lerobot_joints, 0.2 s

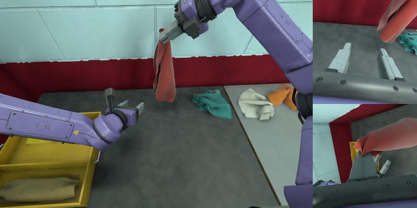R joints 96 38 115 86 84 87 27, 571 -52 416, 25 71 -66, 10 -69 -71, 3. L joints 127 39 46 140 -138 -67 -42, 480 68 190, 81 -29 -51, -27 -96 11, 57. Torso joints 732. Base. Head -3 52. Camera 126 -4 642, 62 -3 -78, -5 -100 0
{"right_j1.pos": 96.4, "right_j2.pos": 38.1, "right_j3.pos": 115.5, "right_j4.pos": 86.2, "right_j5.pos": 84.3, "right_j6.pos": 87.1, "right_j7.pos": 27.2, "right_grip.pos": 3, "left_j1.pos": 126.9, "left_j2.pos": 38.6, "left_j3.pos": 46.1, "left_j4.pos": 139.9, "left_j5.pos": -138.3, "left_j6.pos": -67.4, "left_j7.pos": -42.2, "left_grip.pos": 60, "t1.pos": 732.0, "forward.pos": 0.0, "left.pos": 0.0, "turn_left.pos": 0.0, "pan.pos": -2.9, "tilt.pos": 51.6}

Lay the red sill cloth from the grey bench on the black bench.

{"right_j1.pos": 96.8, "right_j2.pos": 36.8, "right_j3.pos": 115.1, "right_j4.pos": 83.8, "right_j5.pos": 84.3, "right_j6.pos": 87.2, "right_j7.pos": 26.0, "right_grip.pos": 5, "left_j1.pos": 123.6, "left_j2.pos": 37.2, "left_j3.pos": 44.7, "left_j4.pos": 139.4, "left_j5.pos": -148.6, "left_j6.pos": -70.8, "left_j7.pos": -40.8, "left_grip.pos": 63, "t1.pos": 732.1, "forward.pos": 0.0, "left.pos": 0.0, "turn_left.pos": 0.0, "pan.pos": -3.0, "tilt.pos": 51.6}
